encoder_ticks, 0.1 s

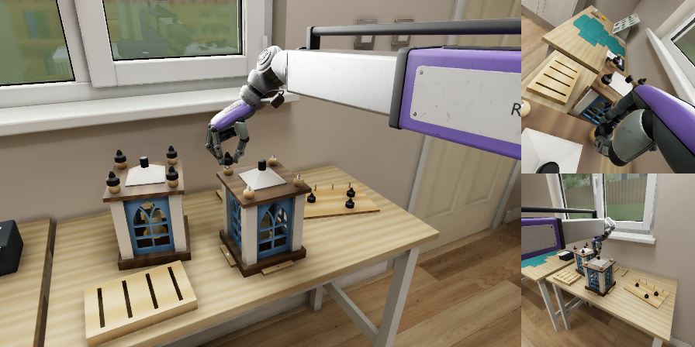R joints -6 86 236 37 -76 -78, 769 186 236, -1 1 -100, 21 98 1, 17, tips 15 31 122, 23 62 123, 6 64 123, -8 29 64, -17 31 58. Torso joints 708. Base. Camera 84 392 550, 82 -35 -44, -39 -92 1
1983,3026,236,2466,1179,1159,17,15,31,122,23,62,123,6,64,123,-8,29,64,-17,31,58,708,0,0,2048

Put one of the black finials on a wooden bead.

1984,3023,236,2467,1181,1157,2,16,45,117,22,55,121,6,56,120,-8,29,63,-16,31,59,708,0,0,2048
